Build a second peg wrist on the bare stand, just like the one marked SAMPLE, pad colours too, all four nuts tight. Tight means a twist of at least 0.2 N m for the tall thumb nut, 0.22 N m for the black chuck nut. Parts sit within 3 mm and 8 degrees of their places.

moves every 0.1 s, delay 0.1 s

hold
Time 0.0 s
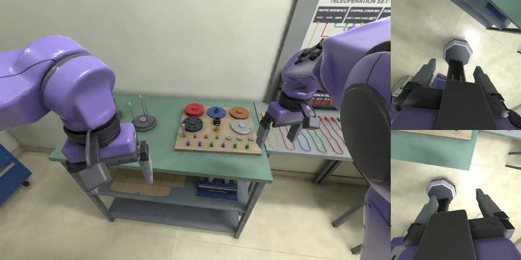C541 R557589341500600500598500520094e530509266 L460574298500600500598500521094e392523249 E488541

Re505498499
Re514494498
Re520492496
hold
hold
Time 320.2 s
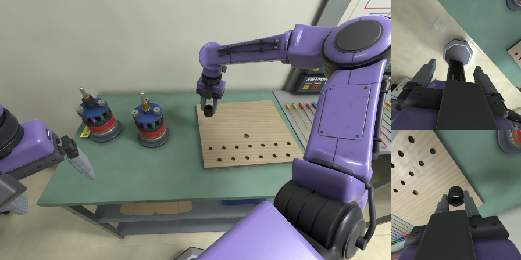C549 R509613380500600500406500534037e566531326 L436571281500600500583500556094e392520210 E466549

R465466494500478500500
R464467494500478500500
R464467494500478500500
R463469494500478500500
R463469494500478500500
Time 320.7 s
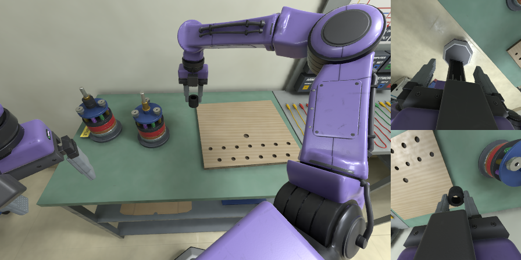C549 R493598378500600500400500501037e557528326 L436571281500600500583500556094e392520210 E466549

R462470494500478501500
R461470494500478501500
R460472493500478501500
R460473493500477500500
R459476493500477500500
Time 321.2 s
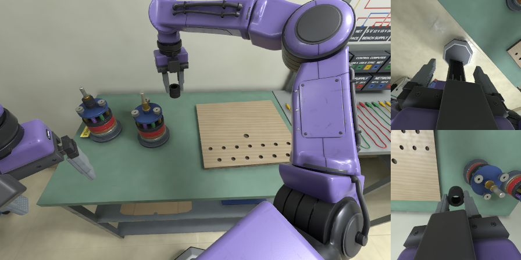C549 R476585375500600500405500467037e544526326 L436571281500600500583500556094e392520209 E466549

R458478493500478500500
R458482493501479501500
R459486493501481501500
R465491494500486501500
R473495496500492500500
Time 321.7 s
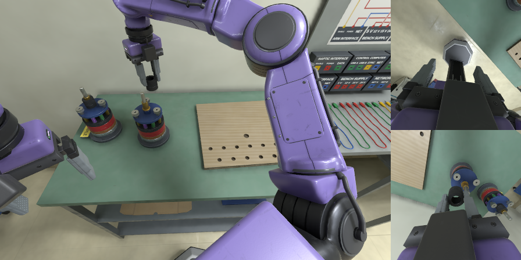C549 R460576373500600500420500440037e527528325 L436571281500600500583500556094e392520209 E466549

R484498498
hold
hold
hold
hold
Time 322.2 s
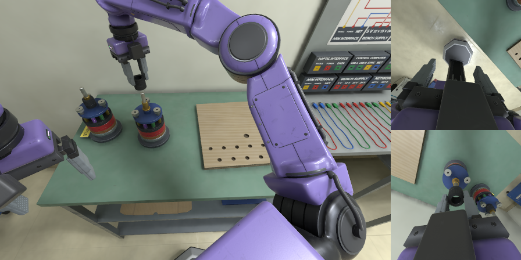C549 R451575371500600500426500433037e519531324 L436571281500600500583500556094e392520209 E466549

hold
hold
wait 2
R499508501
R498518501
R498529501
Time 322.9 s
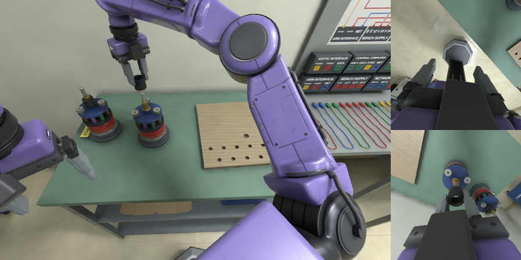C549 R450576371500600500426500433037e519531324 L436571281500600500583500556094e392520210 E466549

R499534501e507508510
R500533501
R501528500
R500522500
R500519500
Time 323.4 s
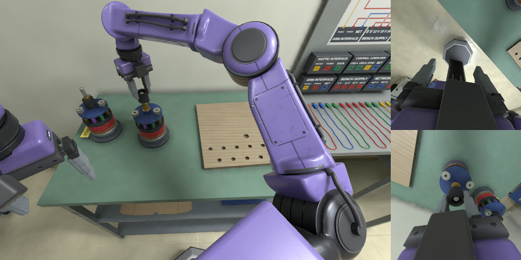C549 R450589372500600500426500433037e521534327 L436572281500600500583500556094e392520209 E466549

R500516499
R500514500
R500513500
R500512500
R500512500
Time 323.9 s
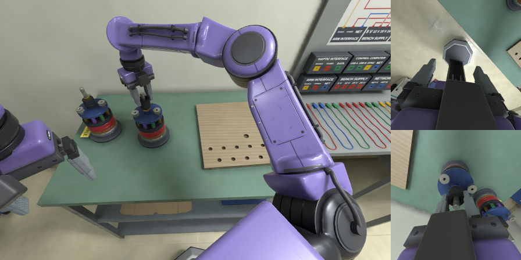C549 R450597372500600500426500433037e522536329 L436572281500600500583500556094e392520210 E466549

R500510500
R500507500
hold
R500501500
hold
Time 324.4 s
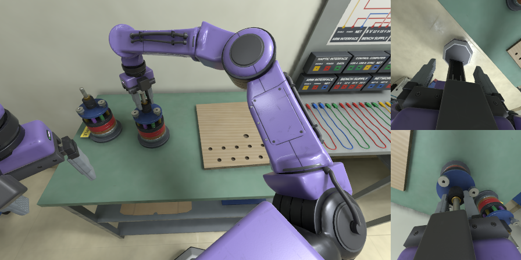C549 R450600372500600500426500433037e522537330 L436572281500600500583500556094e392520210 E466549

hold
R500500500500512500500
R500500500500526500500
R500500500500546500500
R499500500500560500500
R499500500500570500500
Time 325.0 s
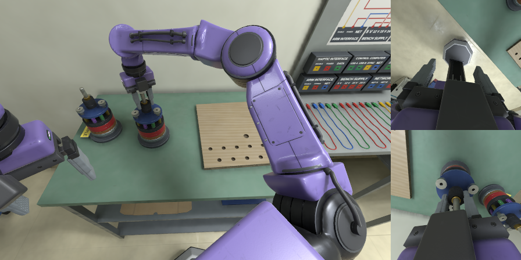C549 R450600372500600500411500454037e521535328 L436572281500600500583500556094e392520210 E466549

R499499500500572500500
R499499500500573500500
R499499500500573500500
R499499500500573500500e489493488
R499499500500572500500
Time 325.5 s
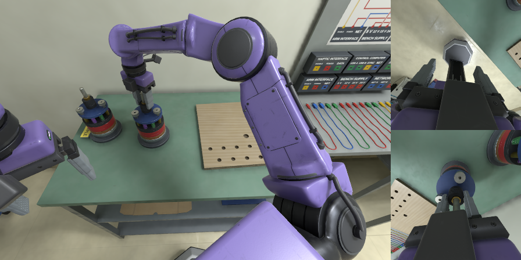C549 R450600372500600500412500548037e516530322 L436572281500600500583500556094e392520210 E466549

R499499500500572500500
R499499500500573500500
R499499500500573500500
R499499500499573500500
R499499500499573500500
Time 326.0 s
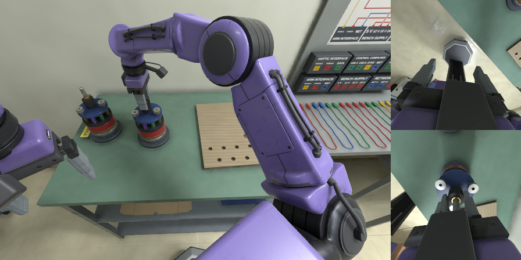C549 R450600372500600500504500600037e511527316 L436571281500600500583500556094e392520210 E466549

R499499500499573500500
R499499501500573500500
R499499501500572500500
R499499501500572500500
R499499501500573500500
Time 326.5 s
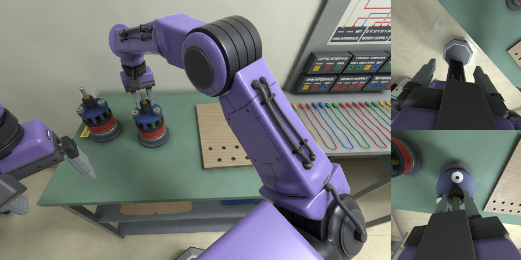C549 R450600372500600500595500531037e505527311 L436571281500600500583500556094e392520210 E466549

R499499501500573500500
R499499501500571500500e493501493
R499499501500560500500
R499499501500545500500
R499499501500519500500
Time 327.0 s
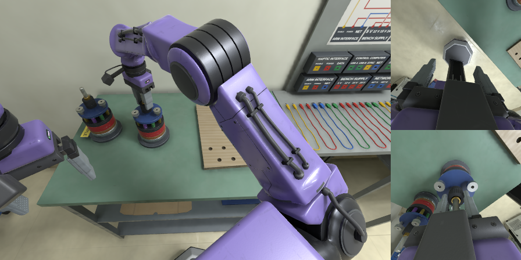C549 R450600372500600500572500431037e500527307 L436572281500600500583500556094e392520210 E466549

R499500500500495500510
R499500500500467500508
R500500500500447500500
R500500500501435500500
R501500500501432500500
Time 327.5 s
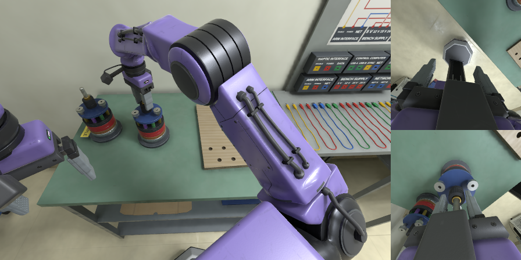C549 R450600372500600500581500441045e501527308 L436572281500600500583500556094e392520210 E466549

R500500500501432500500
R500500500500432500500
R500500500500432500500
R500500500500432500500
R500500500500432500500
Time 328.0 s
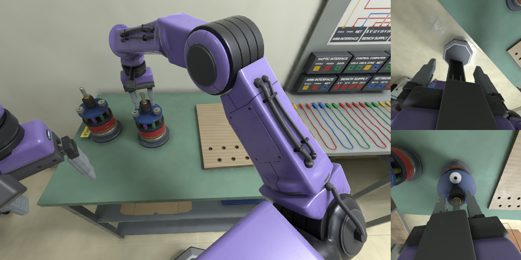C549 R450600372499600500592501539045e507527313 L436572281500600500583500556094e392520210 E466549

R500500500500431500500
R501500500501431500500
R501500500501432500500
R500500499501432500500
R500500499500432500500e514509516
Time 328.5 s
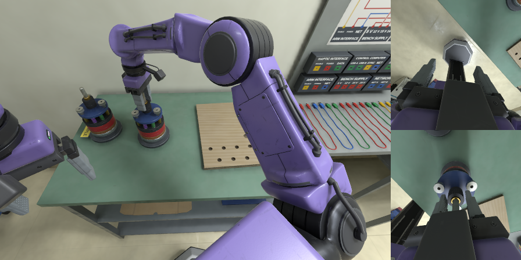C549 R450600372500600500512500599045e513528318 L436572281500600500583500556094e392520209 E466549

R500500500500432500500
R500500500500432500500
R500500501501432500500
R500500500501432500500
R500500500501432500500
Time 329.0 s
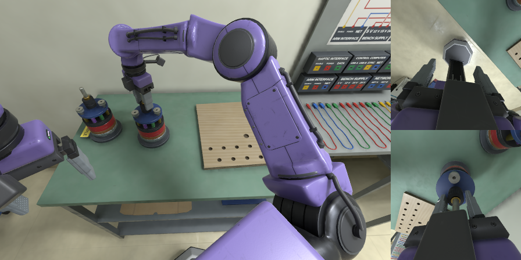C549 R450600372500600500420500560045e518532324 L436572281500600500583500556094e392520209 E466549

R500500499500432500500
R500500500500431500500
R500500500500432500500
R500500501500432500500e509516512
R501500500500434500500
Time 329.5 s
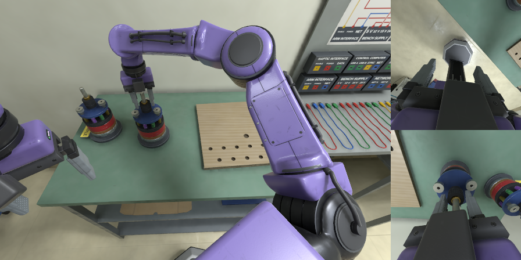C549 R450600372500600500404500471045e522537329 L436572281500600500583500556094e392520210 E466549

R501500500500443501500
R500500500500455501500
R500500500500473500500
hold
hold
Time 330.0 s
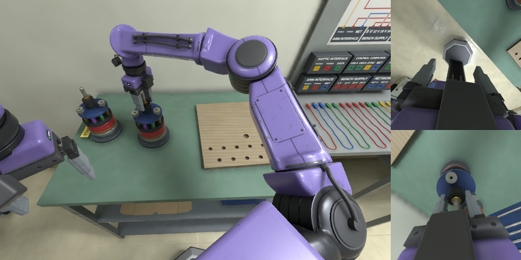C549 R450600372499600500464500407045e525542333 L436572281500600500583500556094e392520209 E466549

hold
hold
R500500500500512500481
R500500499500526500500
R500500499500546500500
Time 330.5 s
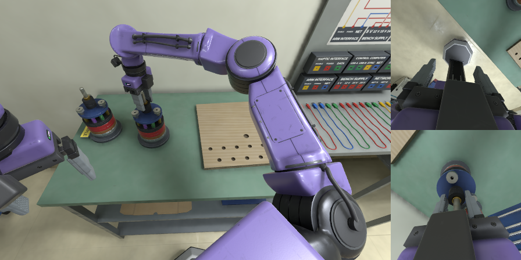C549 R450600372500600500460500408038e524542333 L436572281500600500583500556094e392520210 E466549

R500500500500560500500
R500500500500569500500e494487491
R500499500500572500500
R500499500500573500500
R500499500500573500500
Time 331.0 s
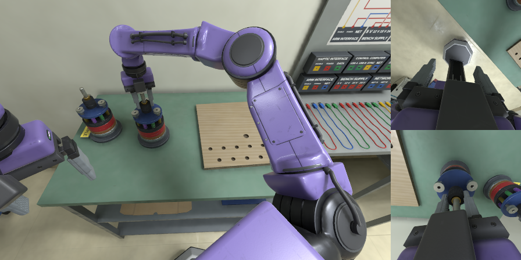C549 R450601372500600500405500468038e522537330 L436572281500600500583500556094e392520210 E466549

R499499500500572500500
R499499500499572500500
R499499500499572500500
R499499500500572500500
R499499500500572500500
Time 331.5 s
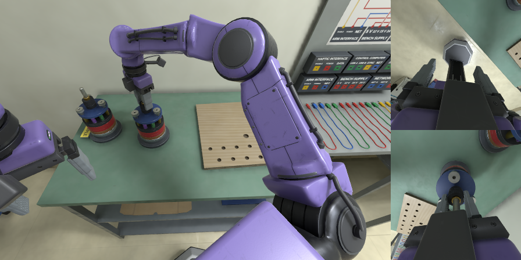C549 R450601372499600500429500570038e517531324 L436572281500600500583500556094e392520210 E466549

R499499500500572499500e487494487
R498499500499573500500
R498499500499573500500
R498499500500573500500
R498499501500572500500
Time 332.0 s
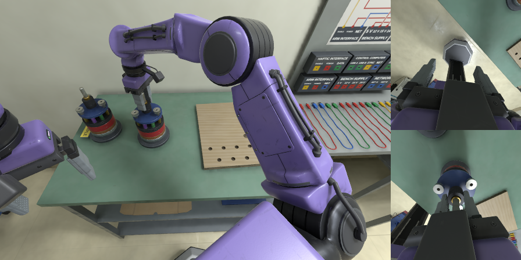C549 R450601372500600500531500595038e512528318 L436571281500600500583500556094e392520210 E466549

R498499501500572500500
R498499501500572500500
R498499501500572500500
R499499501500572500500
R499499501500572500500
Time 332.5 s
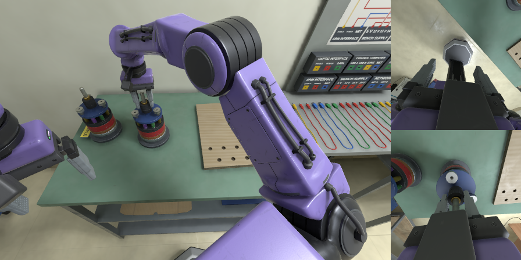C549 R450601372500600500599500515038e505527312 L436572281500600500583500556094e392520210 E466549

R499499501500570500500
R499499501500560500500
R499499501501545500500
R499499501501520500500
R499499501501495500510
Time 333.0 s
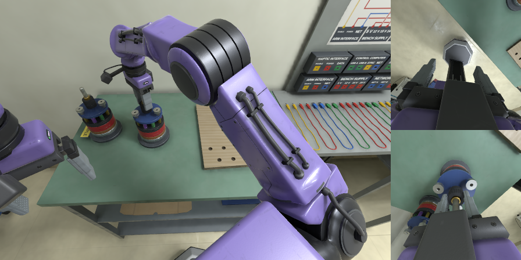C549 R450601372499600499568500427038e501527307 L436572281500600500583500556094e392520210 E466549

R499499501500467500507
R499499501501447500500
R500501500500435500500
R501500499501431500500
R501500500500431500500
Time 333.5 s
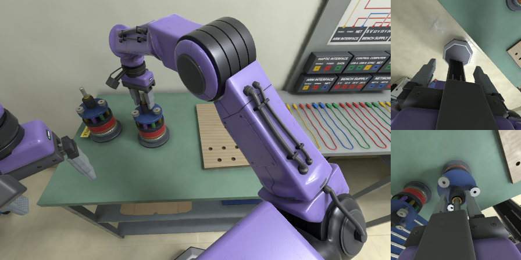C549 R450601372500600500593500464045e503527309 L436572281500600500583500556094e392520209 E466549

R500500500500431500500
R500500500500432500500
R500500500501432500500
R501500500501432500500
R500500500500432500500
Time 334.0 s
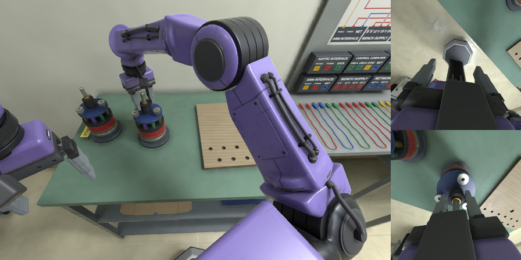C549 R450601372500600500577500563045e509527314 L436572281500600500583500556094e392520209 E466549

R500500500500432500500
R500500500500432500500
R500500500501431500500
R500500499501431500500
R500500499500432500500
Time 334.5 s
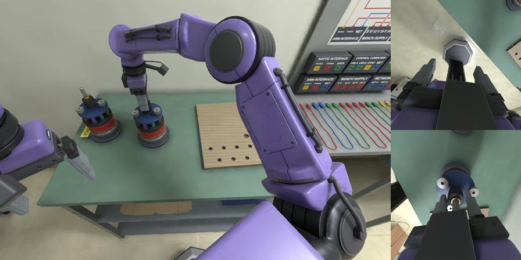C549 R450601372500600500474500596045e514529320 L436572281500600500583500556094e392520209 E466549

R500500500500432500500
R500500501500432500500
R500500501501432500500
R501500500501432500500e512513514
R500500499500432500500
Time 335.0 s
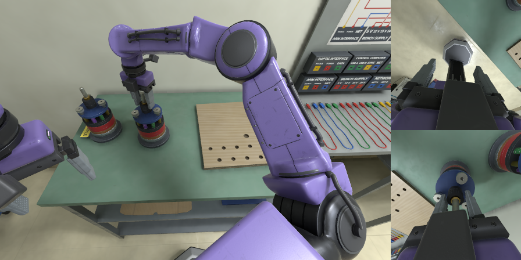C549 R450601372500600500403500526045e519533325 L436572281500600500583500556094e392520209 E466549

R501500500500431500500
R500500500500432500500
R500500500500432501500
R500500500500434501500
R500500500500442500500
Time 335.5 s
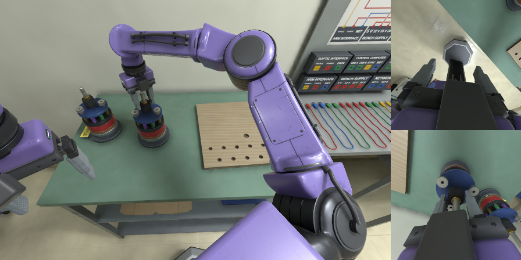C549 R450600372500600500429500430045e523538331 L436571281500600500583500556094e392520209 E466549

R500500500500455500500
R500500500500473500500
hold
hold
hold
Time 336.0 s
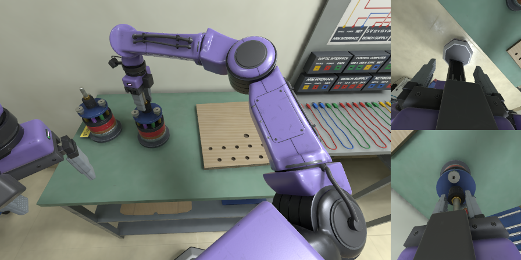C549 R450600372500600500473500404045e525542333 L436571281500600500583500556094e392520209 E466549

R500500500500513500482
R500500500500526500500
R500500500500545500500e498492496
R500500500500557500500
R500500500500565500500
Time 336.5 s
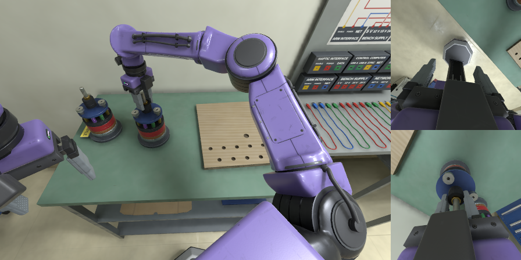C549 R450601372499600500442499419037e524541332 L436571281500600500583500556094e392520210 E466549

R500499500500567499500
R500499500500567499500
R500499500500567500500
R500499500500567500500
R499499500499568500500e491490489
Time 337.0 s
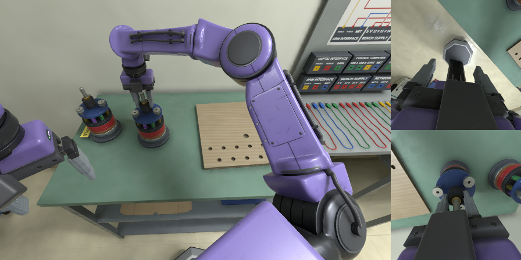C549 R450601372499600500400499496037e521535328 L436572281500600500583500556094e392520210 E466549

R499499500499568500500
R499499500499567500500
R499499500499567500500
R499499500500567499500
R498499500499568499500
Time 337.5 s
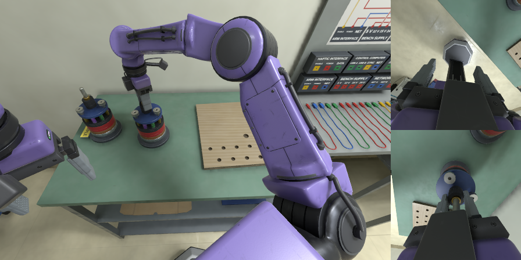C549 R450601372499600500454500589037e517530323 L436572281500600500583500556094e392520210 E466549

R498499500499567499500
R498499500500567500500
R498499500500567500500
R498499501500568500500
R498499501500568501500
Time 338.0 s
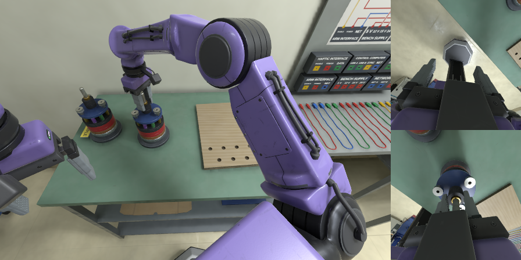C549 R450601371500600500553500585037e510527316 L436572281500600500583500556094e392520210 E466549

R498499501500568501500
R498499501500567501500
R498499501500567500500
R498499501500567500500
R499499501500567500500
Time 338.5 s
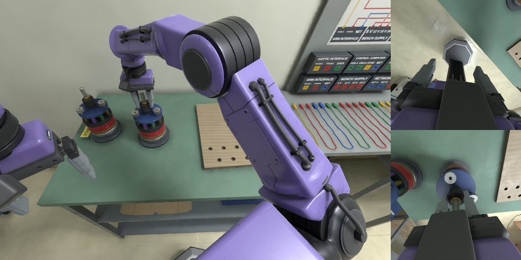C549 R450601371500600499600500498037e504527311 L436572281500600500583500556094e392520210 E466549

R499498501500566500500
R499498501500557500500
R499498501500543500500
R499499501501519500500
R499499501501495500510
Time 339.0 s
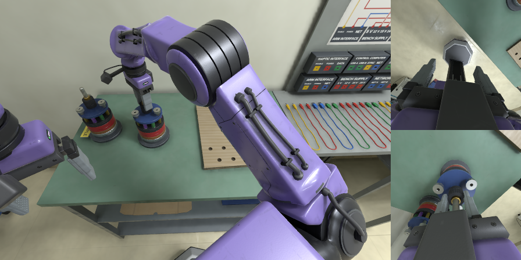C549 R450601371499600499564500423037e500527307 L436572281500600500583500556094e392520210 E466549

R500499501501467500508
R500500500500447500500
R501501500500435500500
R500500500500432500500
R500500500501431500500
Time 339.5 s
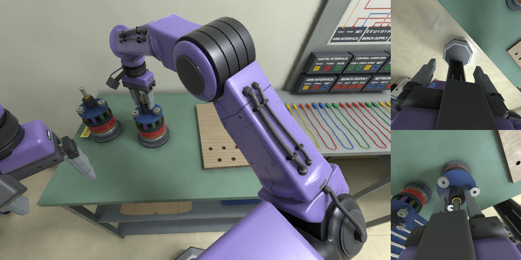C549 R450601372499600500593500464045e503527309 L436572281500600500583500556094e392520210 E466549

R500500500501431500500
R500500500500431500500
R500500500500432500500
R500500500500432500500
R501500500501432500500
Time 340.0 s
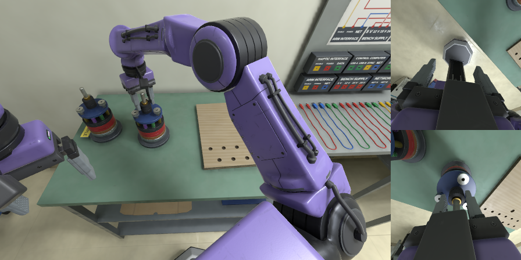C549 R450601372499600500571501571045e508527314 L436572281500600500583500556094e392520210 E466549

R501500500501431500500
R500500499501431500500
R500500500500431500500
R500500500500432500500
R500500500500432500500
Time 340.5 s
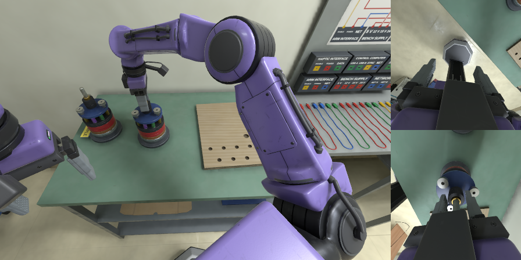C549 R450601372500600500484500599045e514529320 L436572281500600500583500556094e392520210 E466549

R500500500501432500500e514510515
R500499500501432500500
R500500500501432500500
R500500500500432500500
R500500500500431500500
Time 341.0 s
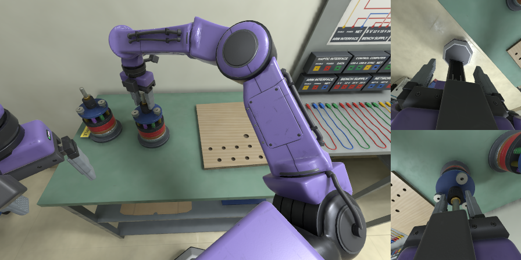C549 R450601372500600500404500526045e519533326 L436572281500600500583500556094e392520210 E466549

R500500500500431500500
R500500500500432500500
R501500500500432500500
R501500500500434501500e509515511
R500500500500442501500
